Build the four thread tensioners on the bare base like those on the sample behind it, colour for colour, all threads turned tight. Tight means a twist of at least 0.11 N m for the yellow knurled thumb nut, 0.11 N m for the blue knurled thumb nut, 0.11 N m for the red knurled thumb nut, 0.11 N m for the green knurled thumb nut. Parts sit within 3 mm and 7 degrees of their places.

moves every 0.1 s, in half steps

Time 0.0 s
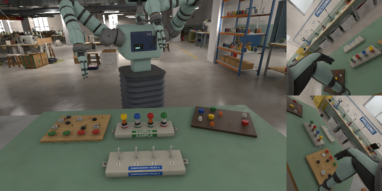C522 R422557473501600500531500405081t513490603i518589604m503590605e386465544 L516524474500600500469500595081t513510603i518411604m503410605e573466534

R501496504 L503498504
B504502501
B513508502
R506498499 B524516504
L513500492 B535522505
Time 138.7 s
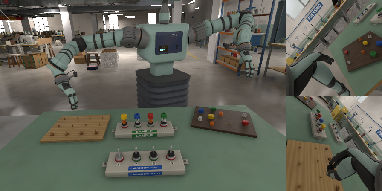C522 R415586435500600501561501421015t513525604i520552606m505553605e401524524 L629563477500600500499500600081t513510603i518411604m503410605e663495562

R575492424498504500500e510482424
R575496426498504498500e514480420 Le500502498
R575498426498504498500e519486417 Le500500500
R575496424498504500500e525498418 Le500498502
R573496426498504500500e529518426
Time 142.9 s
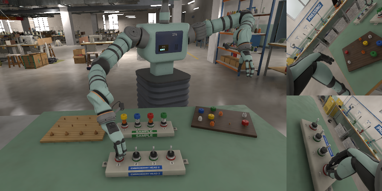C522 R475603373500600500551500414015t513525605i521552605m505553605e445546462 L629563477500600500499500600081t513510603i518411604m503410605e663495562

Rt502510497i498494498m500496499
R500496502t501503499i499498499m500499499
Rt500499500i500501500m500501500
R500492502t500499500m500501500
R500488502t500499500i500502500m500502500
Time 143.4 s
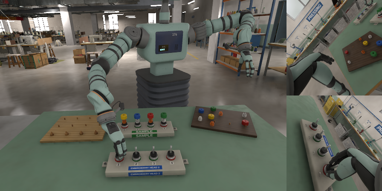C522 R475602373500600500551500414019t513523605i521553606m505555605e445546462 L629563477500600500499500600081t513510603i518411604m503410605e663495562

R498480502t500498500i500502500m500503500
R498474502t500495500i500507500m500506500
R500468502t500490500i500511500m500511501
R503460506t500487500i500515500m500515501
R504438518500496500500m500510500
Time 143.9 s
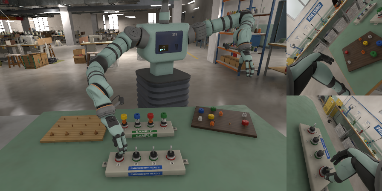C522 R475597373500600500551500414035t512516605i521562606m505564605e442543462 L629563477500600500499500600081t513510603i518411604m503410605e663495562

R509420535500494500500i499506500m500504500
R518426562500492500500
R525440585500492500500
R529452597502492500500
R531456601502490498500
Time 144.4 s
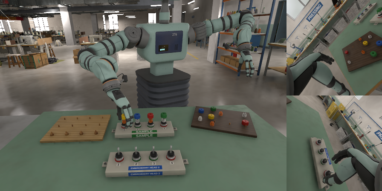C522 R481578391499600499557500418050t512508605i520571606m505570606e427534471 L629563477500600500499500600081t513510603i518411604m503410605e663495562

R531456599502490498500
R531456599502490500500
R531456599502490500500
R531458595502492498500
R525466579502494498500
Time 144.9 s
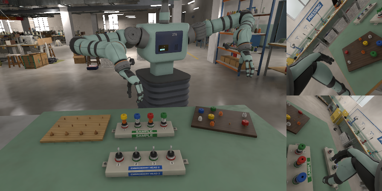C522 R488568414499600499563499422050t512508605i520571606m505570606e416520480 L629563477500600500498500600081t513510603i518411604m503410605e663495562

R518474558502494500500
R508486531
R501494510
hold
hold
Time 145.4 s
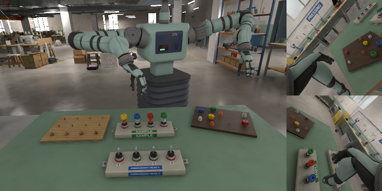C522 R491564424500600500565500424050t512508605i520571606m505570606e414516483 L629563477500600500498500600081t513510603i518411604m503410605e663495562

R500496502
hold
B500499497
B500494490
B500488479
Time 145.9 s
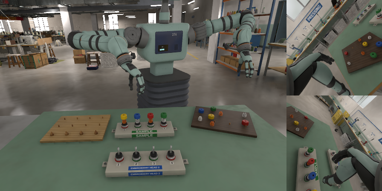C522 R488563425499600500564500423050t512508605i520571606m505570606e413516484 L627564475500600500501500600081t513510603i518411604m503410605e662495560

B500482467
B499476457
B499471448
B499467440
B498463433
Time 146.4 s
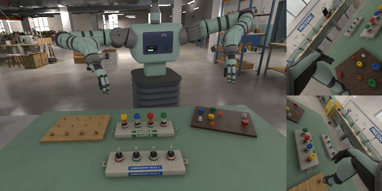C522 R449564431500600500548500412050t512508605i520571606m505570606e389515501 L594563453500600500520500598081t513510603i518411604m503410605e648495533

B497460428
B497459425
B498458423
B498458424
B498459426
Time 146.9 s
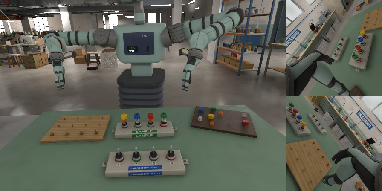C522 R394564454500600500521500402050t512508605i520571606m505570606e358515539 L540563434500600500547500588081t513510603i518411604m503410605e615495495

B498461429
R504496503500500500500 B498464434
R504496503 B498468442
B499473450
B499478459
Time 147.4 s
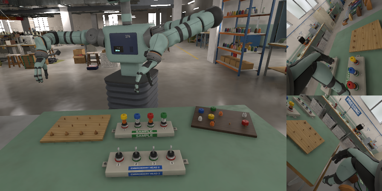C522 R357564484500600500498500400050t512508605i520571606m505570606e341516576 L495563431500600499566500575081t513510603i518411604m503410605e580495472

B499483469
B500489481
B500495492
hold
hold
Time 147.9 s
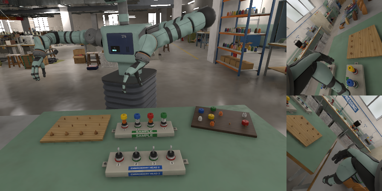C522 R351564491500600500493500400050t512508605i520571606m505570606e338516586 L486563431500600500569500572081t513510603i518411604m503410605e570495468

hold
hold
hold
hold
Le506518499
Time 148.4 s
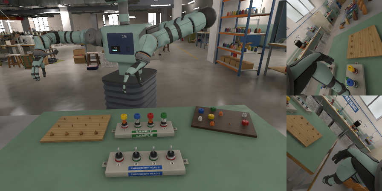C522 R351564491500600500493500400050t512508605i520571606m505570606e338516586 L486563431500600499570500572081t513510603i518411604m503410605e570495468

Le508530499
Le508536499
Le510548499
Le512550500
Le508550499
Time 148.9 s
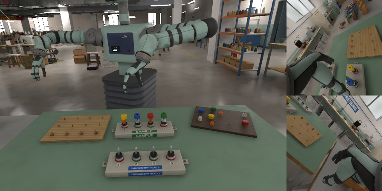C522 R351564491500600500493500400050t512508605i520571606m505570606e338516586 L486563431500600500569500572081t513510603i518411604m503410605e573506468

Re502502498 Le506556499
Le504566501
L500498502e498574500
Le496582503
Le488592504
